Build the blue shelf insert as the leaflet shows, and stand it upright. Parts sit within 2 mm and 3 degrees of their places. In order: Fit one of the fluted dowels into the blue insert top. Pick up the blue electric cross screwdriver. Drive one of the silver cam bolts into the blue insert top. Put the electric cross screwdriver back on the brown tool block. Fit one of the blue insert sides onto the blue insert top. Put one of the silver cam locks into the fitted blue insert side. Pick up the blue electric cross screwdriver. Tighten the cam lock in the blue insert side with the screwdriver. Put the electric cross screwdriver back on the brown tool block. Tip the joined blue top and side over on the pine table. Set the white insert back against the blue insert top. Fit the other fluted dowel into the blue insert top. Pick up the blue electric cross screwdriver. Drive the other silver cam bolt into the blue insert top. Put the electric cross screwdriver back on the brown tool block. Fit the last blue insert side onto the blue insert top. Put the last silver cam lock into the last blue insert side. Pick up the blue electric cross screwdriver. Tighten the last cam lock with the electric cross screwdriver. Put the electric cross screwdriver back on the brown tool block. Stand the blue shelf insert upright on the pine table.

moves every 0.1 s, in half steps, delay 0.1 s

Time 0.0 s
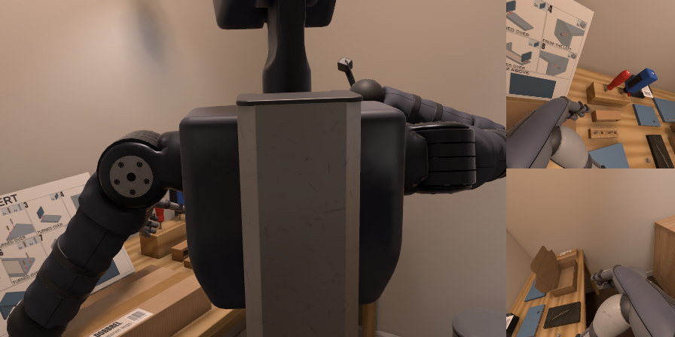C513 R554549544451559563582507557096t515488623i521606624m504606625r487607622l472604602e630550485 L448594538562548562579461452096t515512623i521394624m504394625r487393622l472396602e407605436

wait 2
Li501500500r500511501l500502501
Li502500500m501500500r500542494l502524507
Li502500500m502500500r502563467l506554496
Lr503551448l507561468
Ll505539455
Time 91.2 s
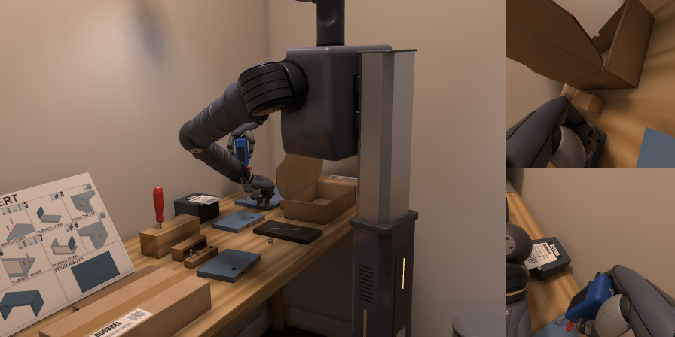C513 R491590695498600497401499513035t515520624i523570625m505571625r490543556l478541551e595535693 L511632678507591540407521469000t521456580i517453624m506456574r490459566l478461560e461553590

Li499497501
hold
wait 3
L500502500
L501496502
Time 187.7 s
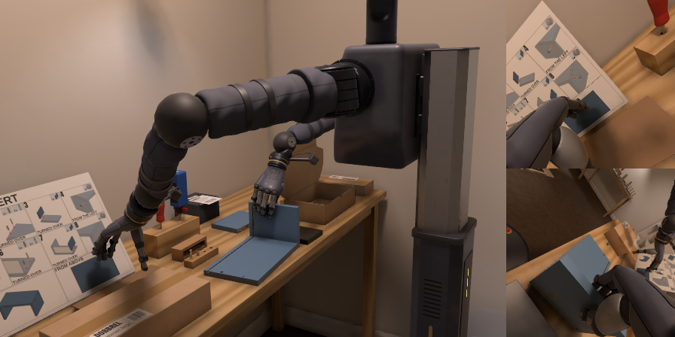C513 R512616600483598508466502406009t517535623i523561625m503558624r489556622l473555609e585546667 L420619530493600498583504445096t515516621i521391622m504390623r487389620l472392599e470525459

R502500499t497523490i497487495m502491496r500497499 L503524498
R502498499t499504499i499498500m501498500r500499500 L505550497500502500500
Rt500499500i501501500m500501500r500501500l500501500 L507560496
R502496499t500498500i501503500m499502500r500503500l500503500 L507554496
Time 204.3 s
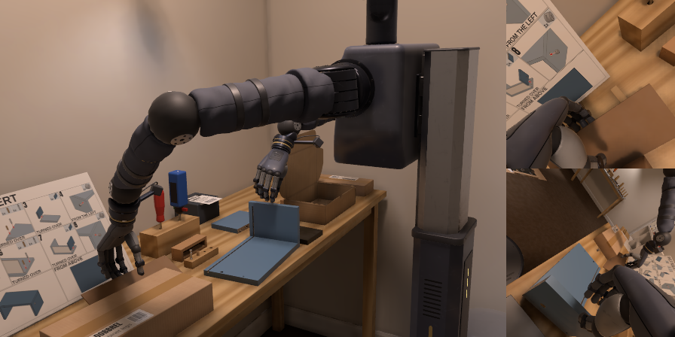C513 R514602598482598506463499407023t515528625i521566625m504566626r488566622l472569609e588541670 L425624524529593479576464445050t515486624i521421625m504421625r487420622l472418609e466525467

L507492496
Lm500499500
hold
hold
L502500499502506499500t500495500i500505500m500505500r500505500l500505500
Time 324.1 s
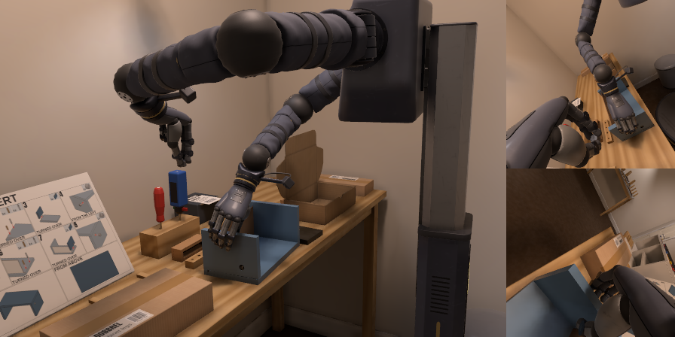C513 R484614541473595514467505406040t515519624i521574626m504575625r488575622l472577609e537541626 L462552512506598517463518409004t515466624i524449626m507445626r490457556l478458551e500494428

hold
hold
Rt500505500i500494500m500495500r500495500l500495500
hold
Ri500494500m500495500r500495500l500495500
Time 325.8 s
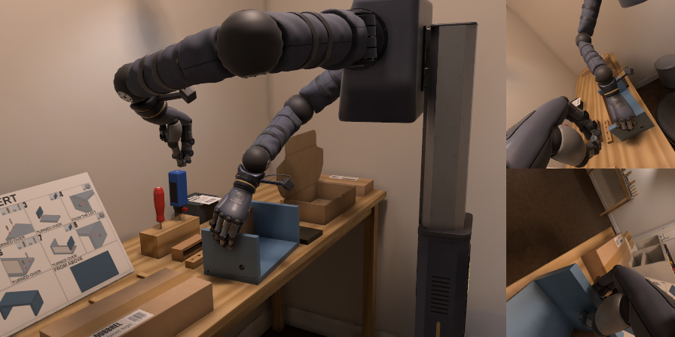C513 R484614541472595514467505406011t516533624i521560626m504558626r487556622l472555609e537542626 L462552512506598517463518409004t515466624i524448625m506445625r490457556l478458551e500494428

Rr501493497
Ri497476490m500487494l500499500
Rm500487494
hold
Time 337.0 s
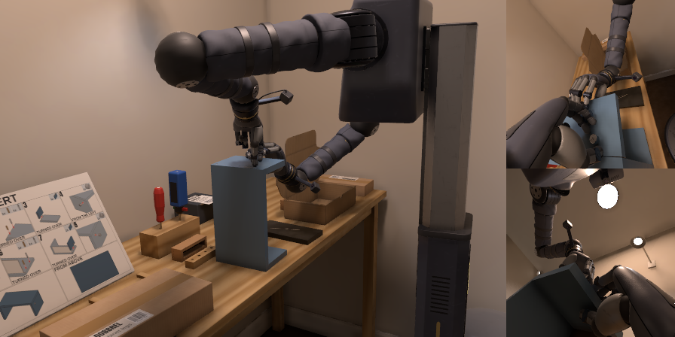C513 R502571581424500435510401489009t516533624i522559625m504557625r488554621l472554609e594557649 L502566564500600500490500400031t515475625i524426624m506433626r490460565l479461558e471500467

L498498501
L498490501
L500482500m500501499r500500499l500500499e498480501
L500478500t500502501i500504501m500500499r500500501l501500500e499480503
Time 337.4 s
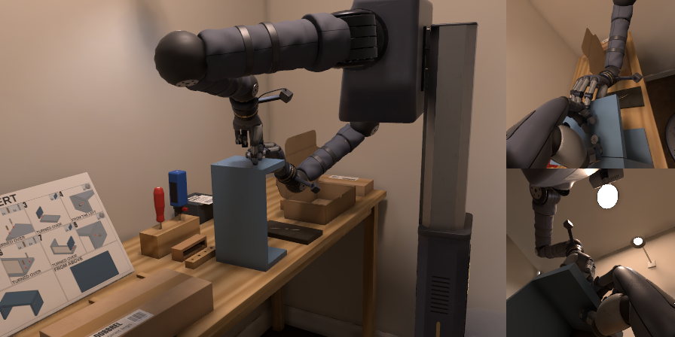C513 R502571581424500435510401489009t516533624i522559625m505557625r487554621l472554609e594557649 L502565564500600500490500400028t515472624i524424625m506433626r490460565l478461559e471499467

L500478500
L500486500i500505500m500499500r500500501l500500501
Li500502500
Lt500498499i500501499r500500499l500500499
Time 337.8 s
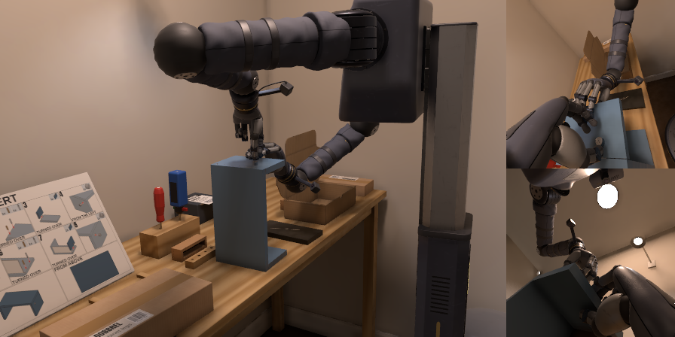C513 R502571581424500435510401489009t516533624i522559625m505557625r487554621l472554609e593557648 L503561564500600500490500400028t515474625i524429626m506433625r490460566l478461560e471496467

Lt500499500i500504500r500501500l501500500
Lt500496500i500505500m500503501r500501500
L499502505506500499500m500504500r500500501l500500501
L497504511513500499500t500496500i500506500m500505500
L495506512513500499500t500497499i499503499m500502499r500499500
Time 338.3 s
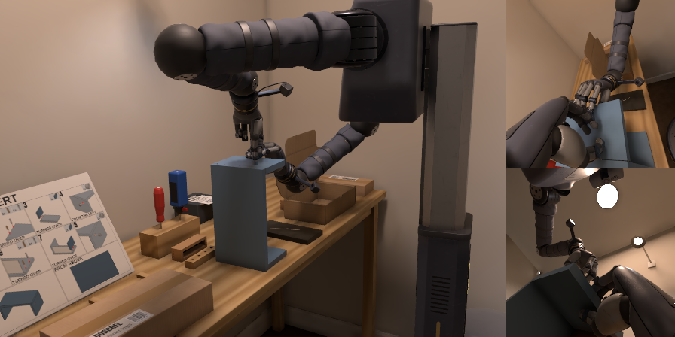C513 R502571581424500435510401489009t516533624i522559625m505557625r487554621l472554609e593557648 L503561565501600503490503401020t515470624i524434626m506436625r490460566l479461560e471496466

L496508509511500498500t501485495i499508497m500507497r500500498l500500498
L499510505t500495498i499503499m500502499r500500499l500500499
L499512503503500501500t501487496i499507499m500506498r500500498l500499498
L501512502t502482492i499510497m500509496r500500497l501499497
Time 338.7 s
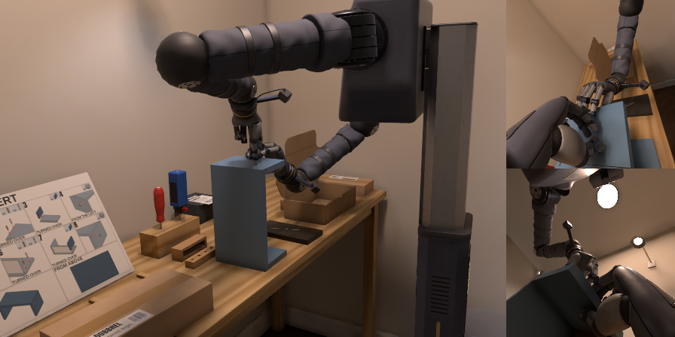C513 R502571581424500435510401489009t516533624i522559625m505557625r487554621l472554609e593557648 L502563567501600509490510401005t516461621i523441624m506441623r490460565l478461559e472500464

L500510500t502481492i499511496m500510496
L500510500t499514505i501494502m500494503r500500502l500500502
L500510500r500500502l500500502
L500510500r500500502
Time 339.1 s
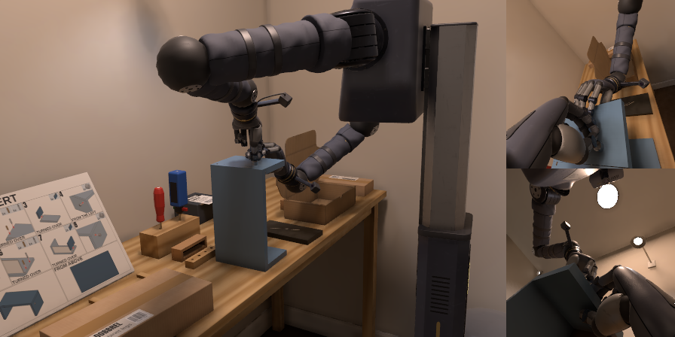C513 R502571581424500435510401489009t516533624i522559625m505557625r487554621l472554609e593557648 L502565567501599510490510401000t516456621i523442624m506443623r490460564l479460558e472501465

L499514498t499513504r500500501l500500501
Lt499514504
Lt498515504
Lt498516503l500501501
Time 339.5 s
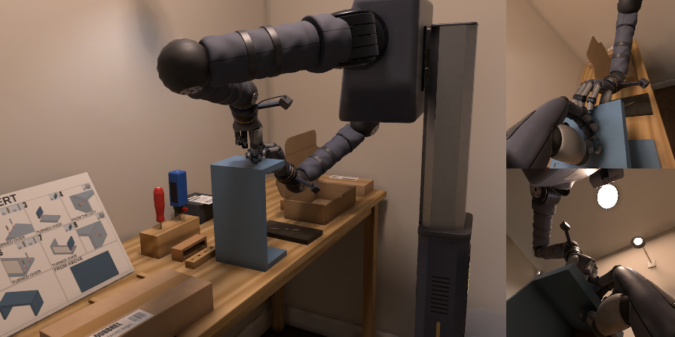C513 R502571581424500435510401489009t516533624i522559625m505557625r487554621l472554609e593557648 L502566567501599511490511401007t516460623i524439625m506439625r490460566l478460559e472503465

Lt498517503
L497506495t498518503
L496498493t498519504
L495490491t498520504
L496484493t498518503
L498480497t499503500
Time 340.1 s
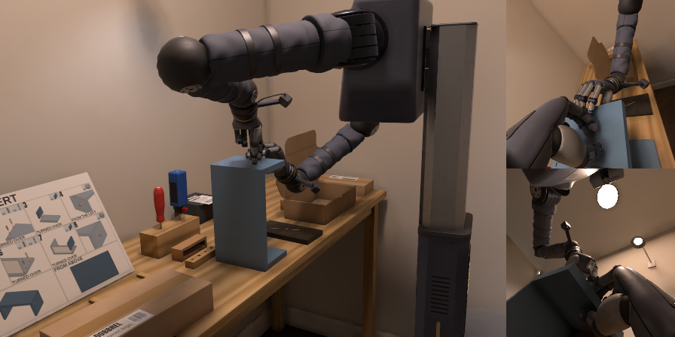C513 R502571581424500435510401489009t516533624i522559625m505557625r487554621l472554609e593557648 L502565567501600510490510401021t514474626i524439625m506439625r490460566l478461560e472501464

L499478498t501491499
L497480499t501488498
L497488499
L499496498t500495499
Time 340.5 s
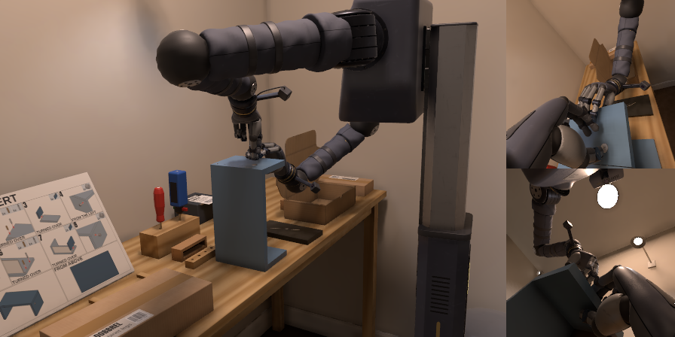C513 R502571581424500435510401489009t516533624i522559625m505557625r487554621l472554609e594557648 L502561566501599510490510401020t515473625i524439625m506439625r490460566l478461560e472499463

Lt500498500
hold
R500504500t498528489i498482493m500491496r501495498 L497496499
R500502500t498510497i499494498m500497499r500498499 L489472493500500504500
Rt500499500i500501500m500501500r500501500l500501500 L475450485503500512500e510462473
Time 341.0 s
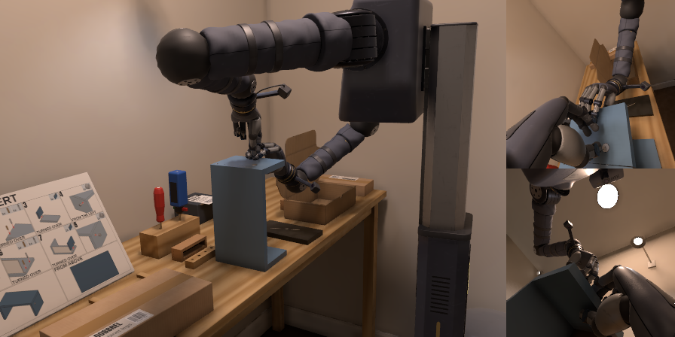C513 R502571581424500435510401489010t516533624i522559626m505557625r487554621l472554609e593557648 L501560566501600510490510401015t515468625i524439625m506439625r490460566l478461560e472498463

R500500500t500498500i501502500m500502500r500502500l500503500 L453466467502498524500e520468456
Rt499497500i501503500m500503500r500503500l500504500 L431500453504496535500
R499498498t499496500i500503500m500504500r500504500l500505500 L424524445504498539500
R503498501t499490499i500511499m500512499r500509500l499515500 L428538445504498539500
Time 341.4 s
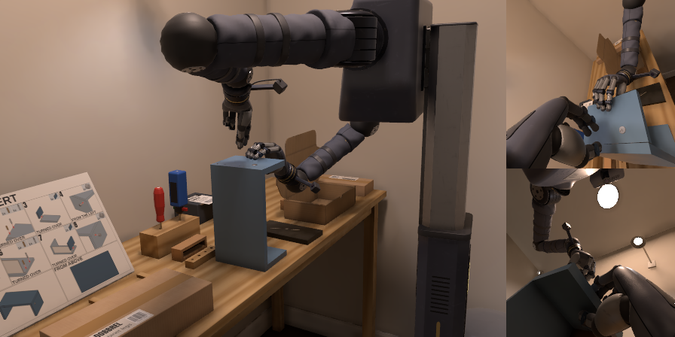C513 R502571582424500435510401489015t516530624i522562626m505560626r487557621l472557609e594557649 L491554560484598512490510401015t515468625i524439625m506438625r490460566l478461560e477493453

R518498515t499486500i499516499m500514499r501514500l499517501 L441546446502500536500
R537500532i499512500m500514500 L456548449501504534500
R547500540t500494500r500512500l501510499 L476550451501506530500
R548498542499500498500l501506499 L492552454499508526500
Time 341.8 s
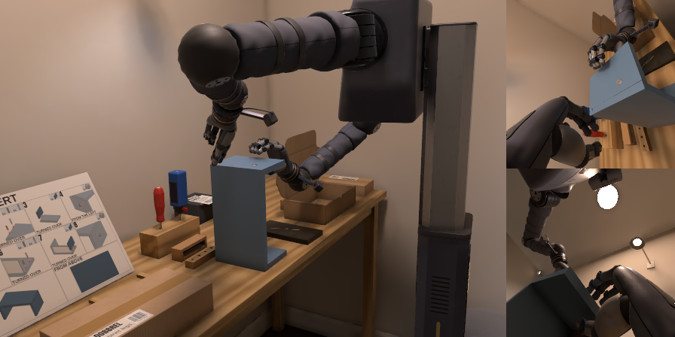C513 R506571584424500435510401488042t515518624i522576625m505574625r488570621l471574610e597555651 L477563548458590515487510401015t515468625i524439625m506438625r490460566l478461560e486499441

R544490544503498489500 L503552454498512524500
R537484548506498478500 L513552455498514520500
R513472539509498464500e537428555 L522552459498514517500
R487462521511496452500 L529550462497514515500
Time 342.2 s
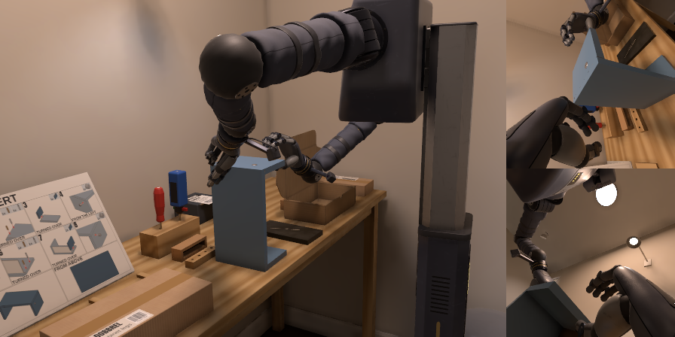C513 R515570594425508434501401486046t515516624i521577626m504578626r487577621l472580609e607546658 L476574538445581518477506403015t515468625i524439625m506438625r490460566l478461560e494503433

R469458511511494447500 L532544467496512514500
R460462507511496447500 L532540472496512514500
R452466509511502447500 L534538478496512514500
R444472512511506447500 L536534482499512514500
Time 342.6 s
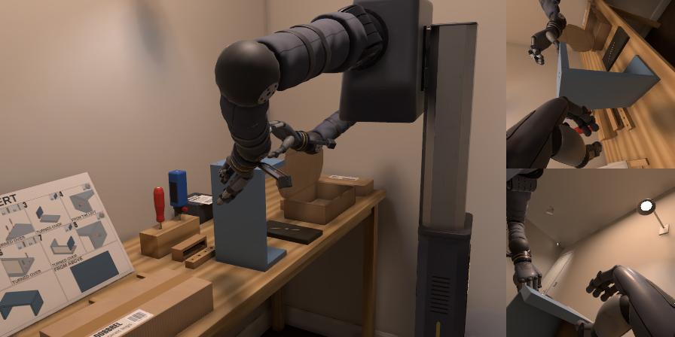C513 R510563598436540434466409478046t515516624i521577626m505578626r487577621l472580609e609531669 L483583531438575522468501405015t515468625i524439625m506438625r490460566l478461560e499505429

R432478519509512448500 L539530487500512516500
R421486523510520450500 L543528491500512516500
R410494529511526452500 L550526499501512518500
R401502532510532455500 L558524503504514523500e495534512
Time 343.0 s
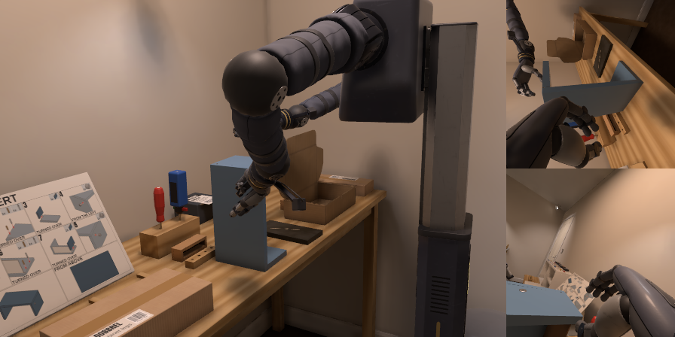C513 R497559602452566443432430477046t515516624i521577626m505578626r487577621l472580609e601522673 L491590528432568527460496409015t515468625i524439625m506438625r490460566l478461560e502509429

R393510539511538459500 L571520514505516529500
R392516537513540462500 L581514527509516534500
R396518535514542464500 L585510543512516540500
R399520529516544463500 L578510554513516539500
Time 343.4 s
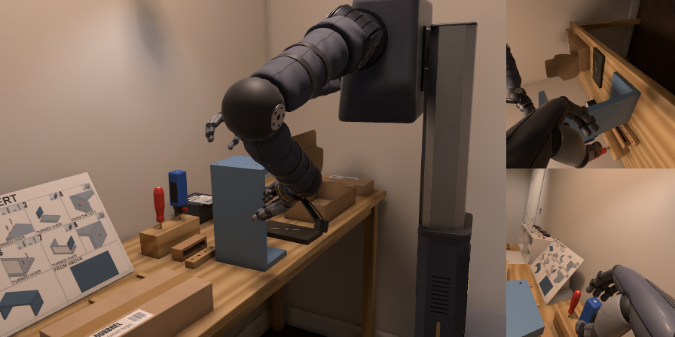C513 R475562610463584459410457493046t515516624i521577626m505578626r487577621l472580609e582520673 L506594531423551538451491413015t515468625i524439625m506438625r490460566l478461560e501520433

R405524520517544465500e387506453 L542516564512514532500
R413524509518544467500 L501520564510510524500
R424528496519546468500 L485514541504506514500
R434530485520546470500 L492506514
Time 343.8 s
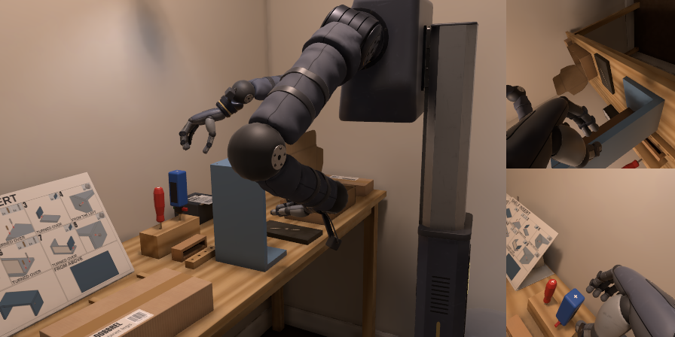C513 R455567615478595479404482521046t515516624i521577626m505578626r487577621l472580609e558521664 L515596545417527549446485417015t515468625i524439625m506438625r490460566l478461560e501538444

R442528476521546469500
R452526473521542472500
R471518482513526483500
R492510493506510494500
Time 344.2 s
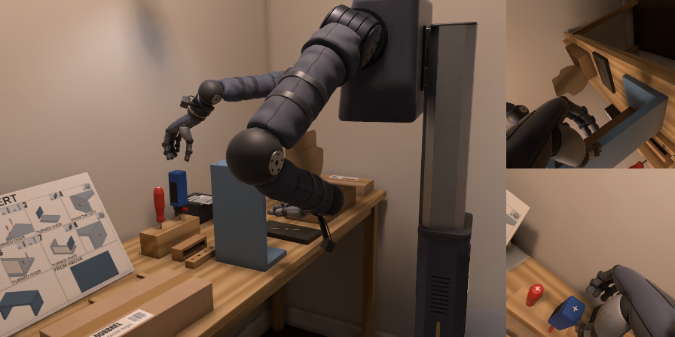C513 R443572612496600497414498550046t515516624i521577626m505578626r487577621l472580609e536520644 L514597546417526550445484418015t515468625i524439625m506438625r490460566l478461560e501539446

hold
hold
hold
hold
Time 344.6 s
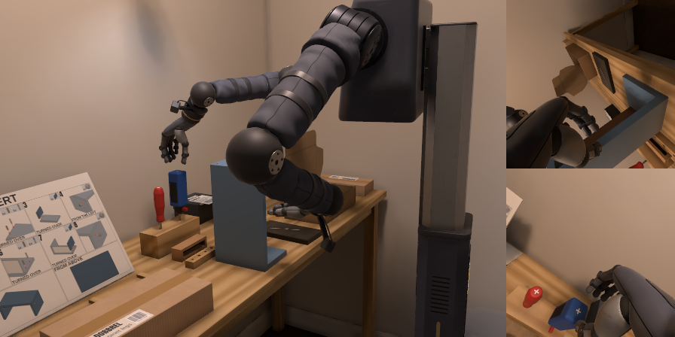C513 R442574612499600499416499554046t515516624i521577626m505578626r487577621l472580609e533521641 L514597547417526550445484418015t515468625i524439625m506438625r490460566l478461560e501539445

R497500495 L500500496
hold
R500500500 L502500499
hold
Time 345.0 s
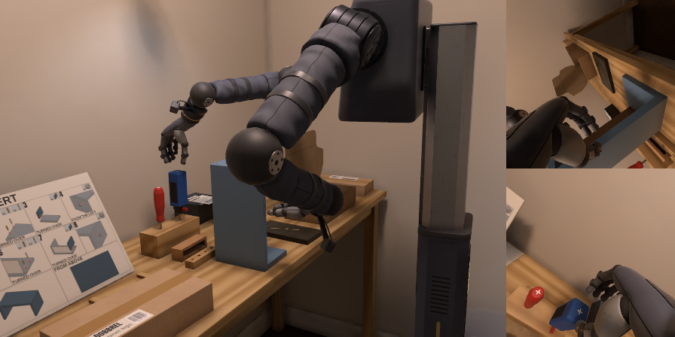C513 R442574611499600500416499554046t515516624i521577626m505578626r487577621l472580609e533521640 L514597546417526550445484418015t515468625i524439625m506438625r490460566l478461560e501539445

hold
hold
Rt500499501i500502500
R500500500t500493501i500509501m500504500r500495498l500499500
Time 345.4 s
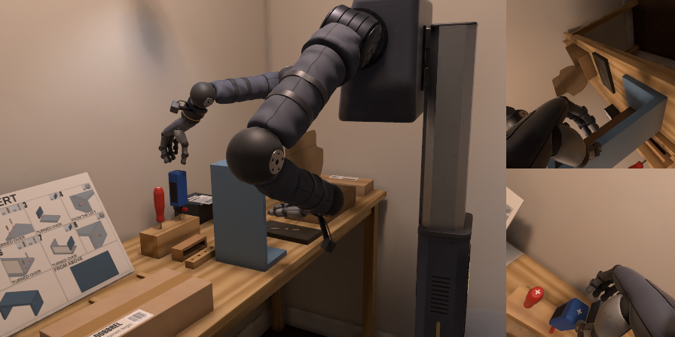C513 R442574611498600499416499554046t515516624i521577626m505578626r487577621l472580609e533521640 L514597546417526550445484418015t515468625i524439625m506438625r490460566l478461560e501539445

Rt500484501i501519501m500514501r501478488l503484497
Rt500477499i502521499m501523500r502466468l506464482
Rt500479498i502518497m502523499r502471455l507462460
Ri502511498m502515499r502485462l504478456
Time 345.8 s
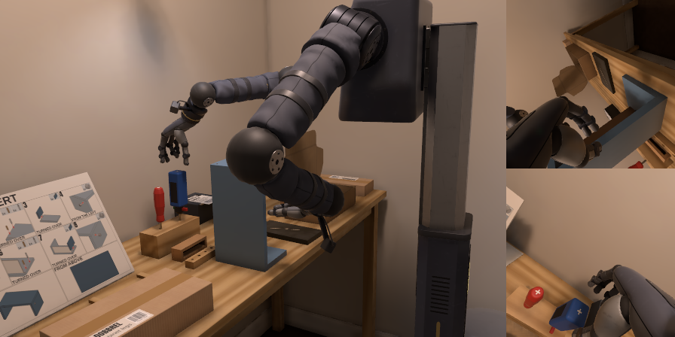C513 R442574611498600499416499554077t515501625i522595627m505591627r488554607l475560605e533521640 L514597546417526550445484418015t515468625i524439625m506438625r490460566l478461560e501539445

Rl501495473
Rr500499494l500500491
Rr500500498l500500498
Rr500500498l500500498
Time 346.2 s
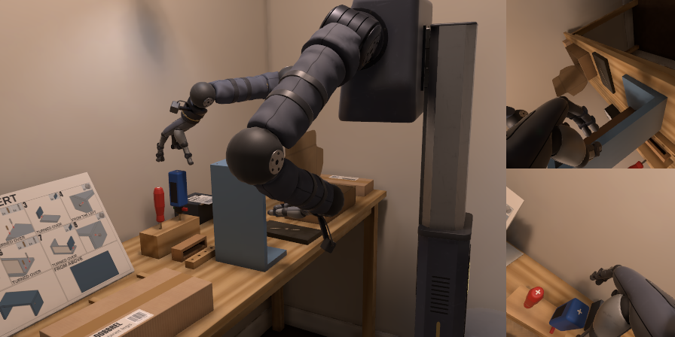C513 R442574611498600499416499554096t515488623i524606624m507606626r490539569l479538562e533521640 L514597546417526550445484418015t515468625i524439625m506438625r490460566l478461560e501539445

Rr500500498 Li500498501
Rr500500498l500500498 Lt500509502i500489503m500494502r500500503l501500500
Lt500524502i499475502m500480503r499499523l502504510
Rl500501499 Lt500537500i498463499m499472503r497477549l500493535
Rr500501499 Lt500535497i497471497m498463499r496450551l495462547
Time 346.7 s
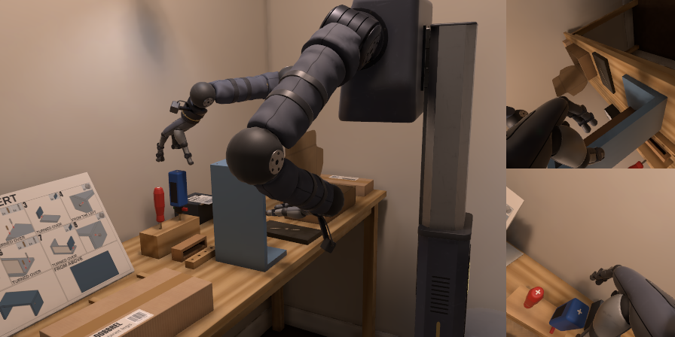C513 R442574611499600499416499554096t515488623i524606624m507606626r490539567l479538560e533521640 L514597546417526550445484418045t515483627i523421628m506426628r490462580l480464566e501539445

Li498481496r498436530l490435531
Lr500461509l493448510
R500500500 Lr501482498l498473495
Lm500498499r500492498l501489494
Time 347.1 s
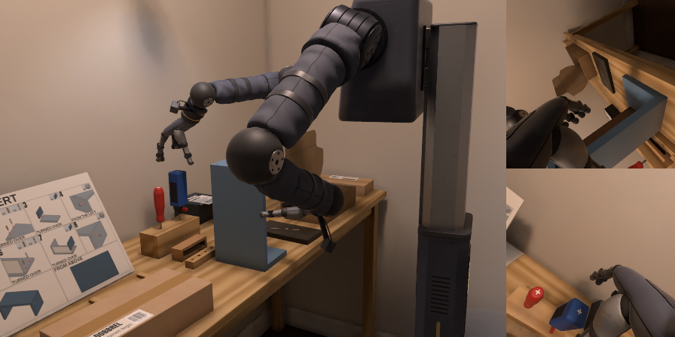C513 R442574611498600499416499554096t515488623i524606624m507606626r490540566l478539560e533521640 L514597546417526550445484418096t515511623i521395624m504395626r487401623l471404607e501539445

hold
Ll500496498
Ll500500501
Ll500501501
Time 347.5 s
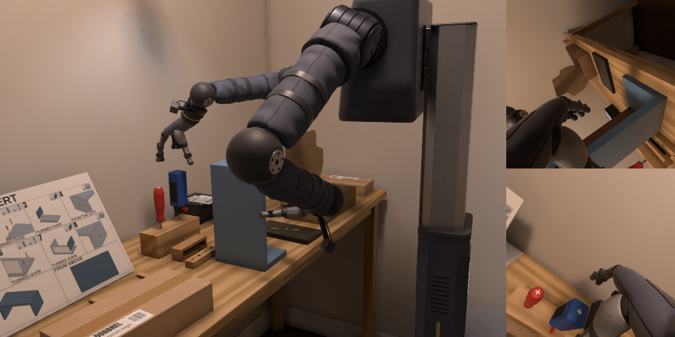C513 R442574611498600499416499554096t515488623i524606624m507606626r490540566l478539560e533521640 L514597546417526550445484418096t515512623i521395624m504393625r487394621l472396602e501539445

Ll500499500
hold
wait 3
R501520502t500508501i500488501m500492499 L486504508502500499500t500487501i500512501m500509500r500509500l500507504
R502542503498500501500t500511501i500484501m500488499e503512498 L472508519t500484501i500516501m500512500r500513500l500510505
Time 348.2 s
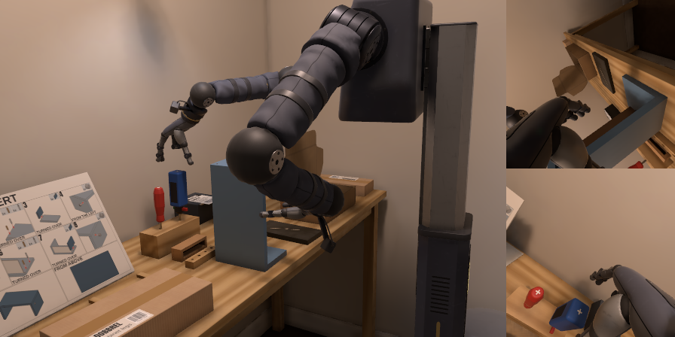C513 R442574611498600499416499554096t515488623i524606624m507606626r490540566l478539560e533521640 L514597546417526550445484418096t515512623i521395624m504394625r487394621l472397603e501539445

R502552503t500512501i500486501m500488500 L463510524t500485501i500514501m500512500r500512500l500510505
R501552502t500512500i500495500m500487500 L463510524t500488500i500511500m500512500r500512500l500511503e482500520
R500554500t500505500i500495500m500494500 L463512524t500487500i500512500m500512500r500513500l500511502
R500552500t500505500m500495500 L463512524t500488500i500511500m500512500r500512500l500511500
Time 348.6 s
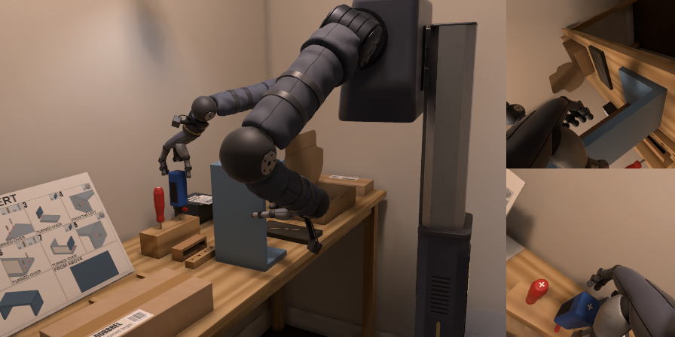C513 R442585611498600499416499554071t515504624i524590626m507589625r490540566l478539560e534524639 L506599551417526550445485418065t515492624i521414626m504410625r487411621l472412609e498539448

R502552499t500505500i500498500l500500499 L464512521t500496500i500505500m500512500r500506500l500504500
R502550499t500517499i499494500m500492499r500500498l501500498 L464510521t500498500i500503500m500505500r500505500l500503500
R502542499t500504500i500497500m500498500r500500499l501500500 L468510521t500502500i500501500m500501500r500504500
R500530500t500497500i499500500r500500501 L472508516t501492499i500506499m500501499
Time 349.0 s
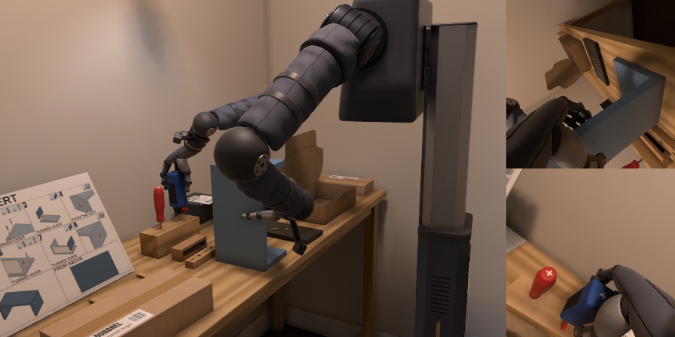C513 R442596611498600499416499554054t515514624i524584625m506583625r490540565l479539559e535530636 L498602556417526550445485418048t515485624i521422626m504422625r487421621l472420609e495539452

R500516500i500502500r500500501l500500501 L486504508t500498500i500501500m500502500
Rt500496500i500502500 L497502502t500492499i500505499m500503500
Lt500502500i500498500
hold
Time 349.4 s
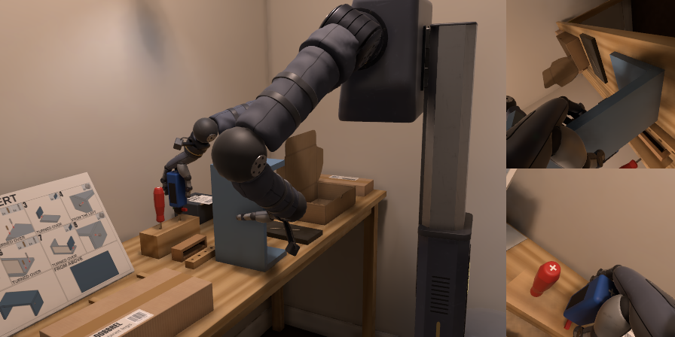C513 R442599611498600499416499554062t515508624i523585625m507585625r490540566l479539560e535532634 L495602558417526550445485418039t515479624i521427625m504424625r487423621l472421610e494540453

hold
hold
R499498503 L501498502
L504498502
R501498502
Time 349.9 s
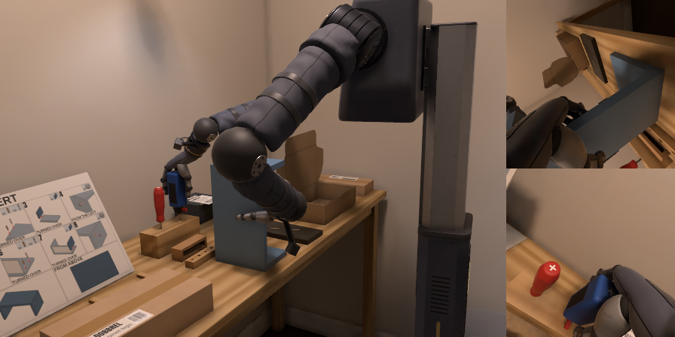C513 R442599612498600499416499554062t515508624i523585625m507585625r490540566l479539560e535531634 L495602558418526550445485418044t515482624i521424625m504424625r487423621l472421610e494540453

hold
hold
hold
R499500498t500505500i500495500m500495500 Lt500495500i500504500m500505500r500505500l500504500
hold
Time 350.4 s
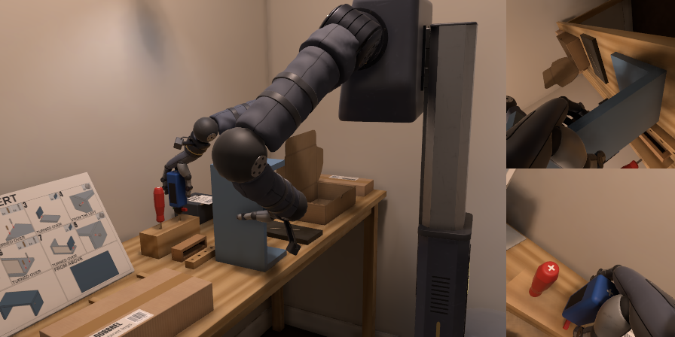C513 R442599612498600499416499554062t515508624i523585625m507585625r490540566l479539560e535531635 L496602558418526550445485418043t515482624i521424625m504424625r487423621l472421610e495540454

R501500497t500505500i500495500m500495500 Li500504500m500505500r500505500
Rt500504500i500495500m500495500 Lt500497500i500504500m500505500r500505500l500504500
Rt500504500i500495500m500495500 Lt500497500i500504500m500505500r500505500l500504500
Rt500504500i500495500m500495500 Lt500497500i500504500m500505500r500505500l500504500
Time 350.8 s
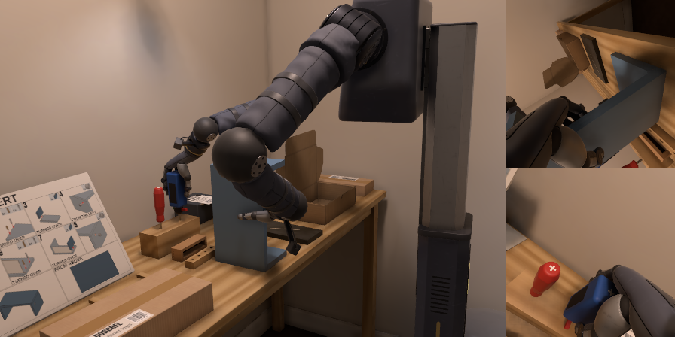C513 R442599611498600499416499554049t515514624i523578625m506578625r490540566l479539560e535531634 L496602558418526550445485418032t515477624i521430625m504431625r487430621l472426610e495540454

Rt500504500i500495500m500495500 Lt500497500i500504500m500505500r500505500l500504500
Rt500504500i500495500m500495500 Lt500497500i500504500m500505500r500505500l500505500
Rt500504500i500495500m500495500 L500500500t500497500i500504500m500505500r500505500l500505500
Rt500499500i500495500m500501500 Lt500496500i500504500m500505500r500505500l500506500
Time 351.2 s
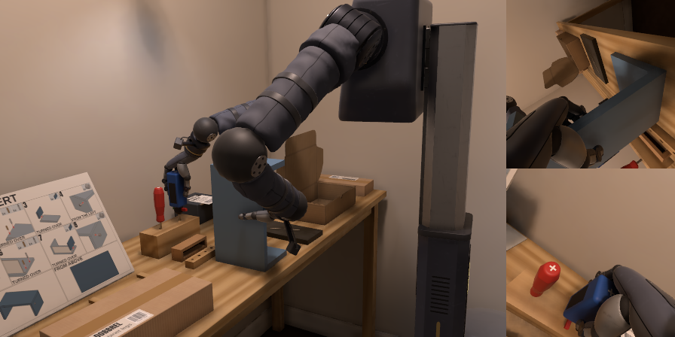C513 R442599611498600499416499554040t515518625i524573626m506573625r490540566l479539560e535531634 L496602558418526550445485418023t516474624i521435625m504438625r487437622l472432610e495540454

Rt501515497i499493498m500494498r500500499l500500499 Lt499496500i500504500m500505500r500505500l500506500
Rt502531491i499486496m499486495r500500497l500500497 L500500500t499496500i500504500m500505500r500505500l500506500
Rt504543484i498480494m499480492 Lt500496500i500504500m500502500r500505500l501506500
R500500500t504541485i498480494r500500497l501500497 Lt500501500i500504500m500499500r500505500l501506500
